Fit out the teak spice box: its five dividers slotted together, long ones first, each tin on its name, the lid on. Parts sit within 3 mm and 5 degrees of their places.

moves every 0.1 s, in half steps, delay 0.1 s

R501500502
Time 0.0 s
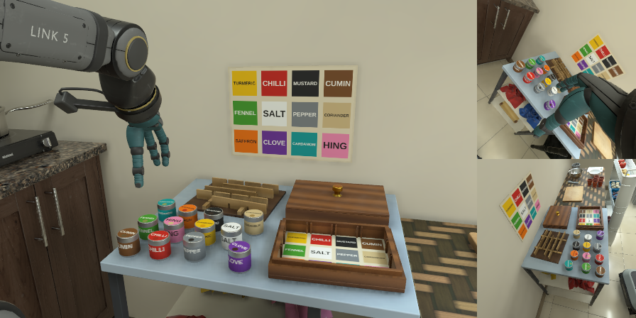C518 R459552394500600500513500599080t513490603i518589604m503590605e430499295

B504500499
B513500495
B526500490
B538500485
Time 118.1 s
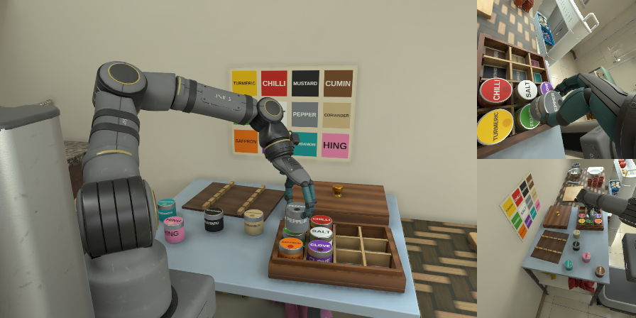C518 R528591438500600500550500413043t513510604i518566605m504566605e442525431

R623508489502496501500
R598508490500496500500
R561506495
R530504497
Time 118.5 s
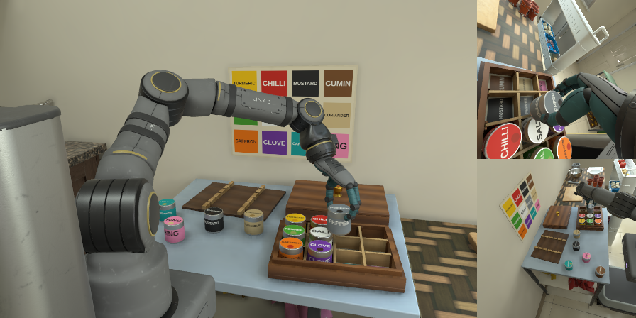C518 R551592435499600500552500414043t513510604i518566605m504566605e462531434

hold
hold
hold
hold
R499518502
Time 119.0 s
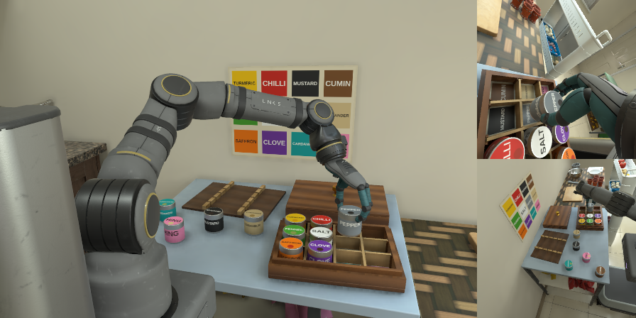C518 R553593435500600500552500415043t513510604i518566605m504566605e463531434

R499536502
R499558502
R499566502t502514499i499491499
R500562500
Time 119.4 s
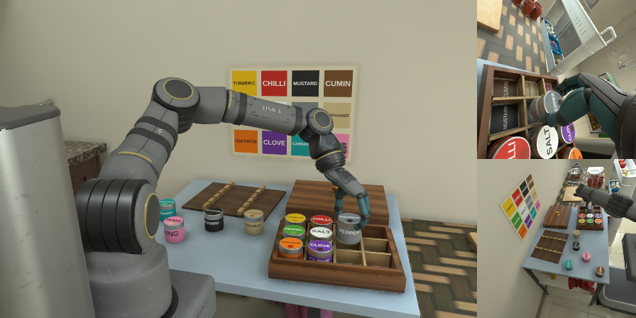C518 R553600436500600500552500415043t513510604i518566605m504566605e464534435

R500548500
R500528500
hold
hold
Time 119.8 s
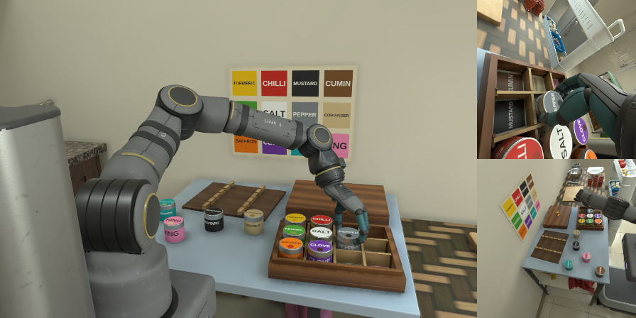C518 R553607436500600500552500415043t514510605i518566605m504566605e465537436

hold
Rt500515498
hold
R500500500t500508500i500496500m500497500
R502502501t501500500i500499500m500499500
Rt500499500i500501500m500501500
Rt500498500i500502500m500502500
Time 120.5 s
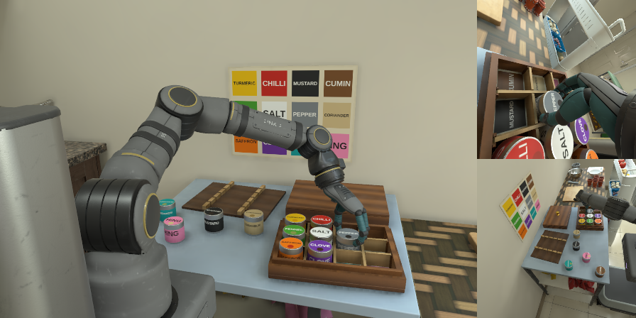C518 R553607436500600500552500415045t514509605i518567606m504566605e465537436

R500500500t500498500i500502500m500503500
Rt500498500i500503500m500503500
R500488500t500493500i500509500m500509500
R500466500t499492500i500511500m500511500e494492498
R484452504
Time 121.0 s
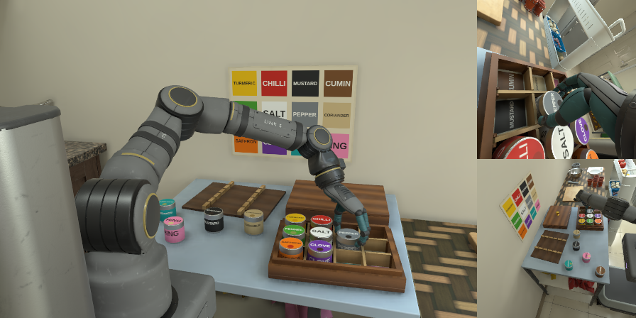C518 R553606436500600500552500415061t514502605i518576606m504575606e464537436

R453452513
R418466522498502499500
R391482531
R377492536498504499500
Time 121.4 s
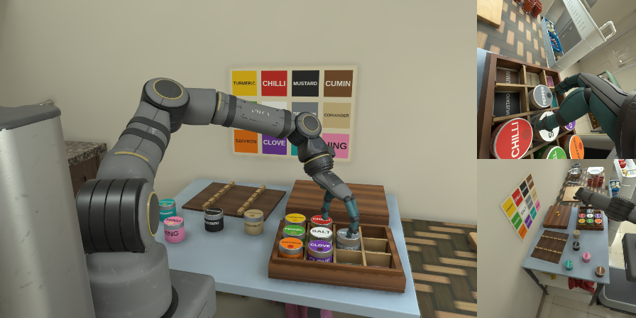C518 R545599438500600500552500415068t513499605i518579606m504580605e458533436

R371498537
R368500538500504500500
R368500538499504502500
R368500538499504502500
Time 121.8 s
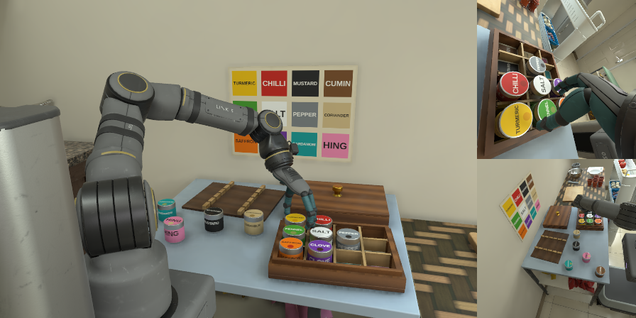C518 R521599445501600500550499414068t513499605i518580606m504580605e438529433

R368500538499504502500
R368500538e422496467
R368498538499504502500e426500466
R368500538
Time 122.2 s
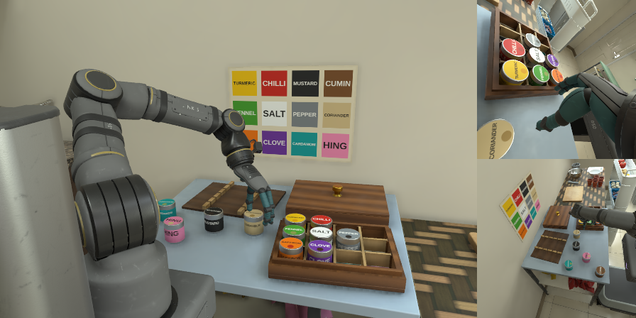C518 R499599452501600500549500413068t513499605i518580606m504580605e425528428

R368500538499504502500
R368502538
R370502539499504502500
R370508539
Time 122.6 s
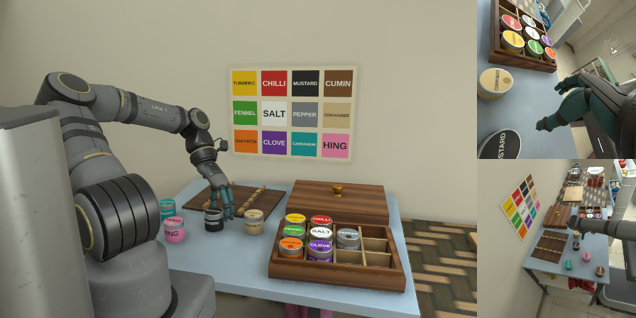C518 R480599457500600500547500412068t513499605i518580606m504580605e417528423

R374516538499504502500
R386524532
R406526527
R435522518
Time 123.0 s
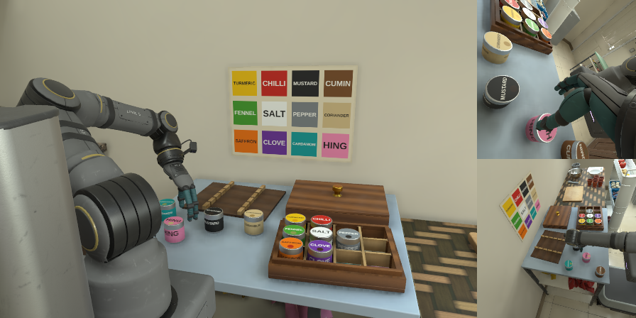C518 R459602463500600500546500411068t513499605i518580606m504580605e411530420

R466512510
R487506503
hold
hold
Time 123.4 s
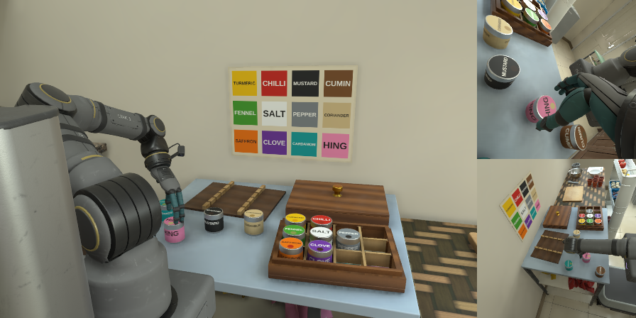C518 R453604465500600500546500411068t513499605i518580606m504580605e409532419

hold
R502524501t500501500i500498500m500497500
R502546501t500507500i500493500m500492500
R502546501500498500500t500511500i500489500m500488500
Rt499510500i500489500m500488500
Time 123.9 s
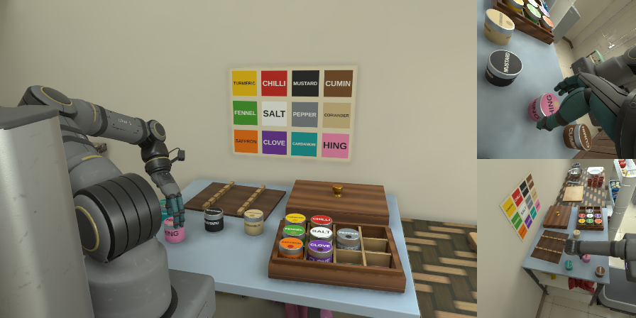C518 R453608465500600500546500411060t513502605i518575606m504575605e409533420

Rt499510500i500490500m500495500
Rt500508500i500496500m500499500
Rt500500499i500499500m500499500
Rt501505499i500497499m500496499
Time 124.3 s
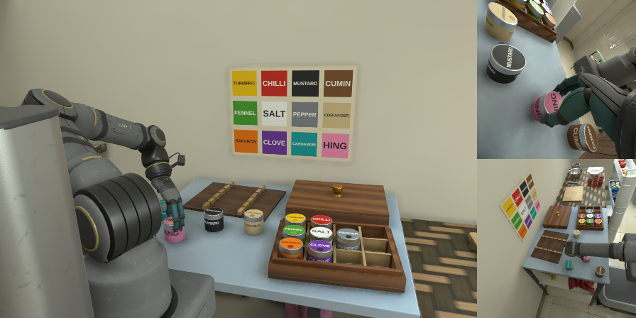C518 R453610465500600500547500411046t513509605i518567606m504568605e408535421

Rt501510499i499492499m500494499
R502498501t501512499
R502486501t501514499i499490499m500493499
R502468501t501515499e496492491
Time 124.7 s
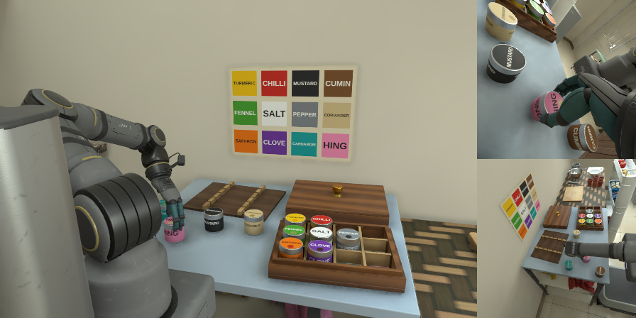C518 R453610465500600500546500411044t513509604i518566605m503566605e408535421

R502434501
R507406498t500515498
R530404487
R558420474500500500500
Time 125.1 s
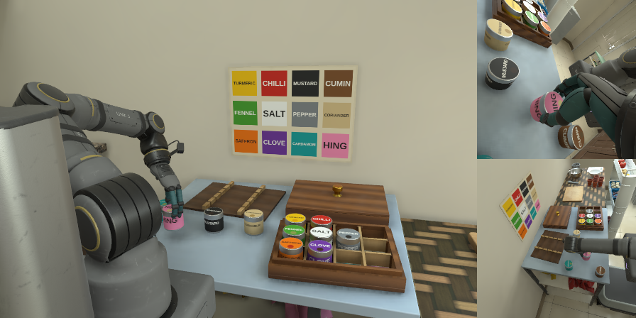C518 R453600465500600500547500412043t513509605i517565605m503566605e408532419

R593450462
R616476452500498500500
R630492447
R634498444
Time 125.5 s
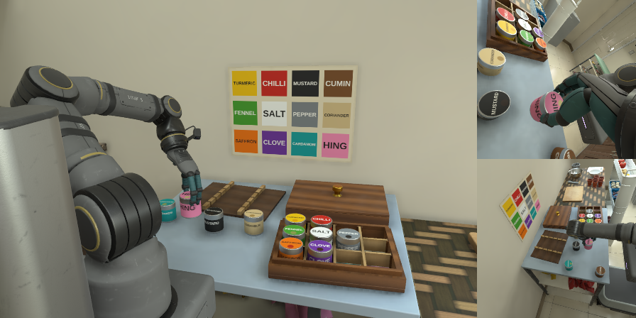C518 R471591458499600500547501412043t513509605i517565605m503566605e414524417

R634500444500498500500
R634500444
R634500444501496498500
R634500444
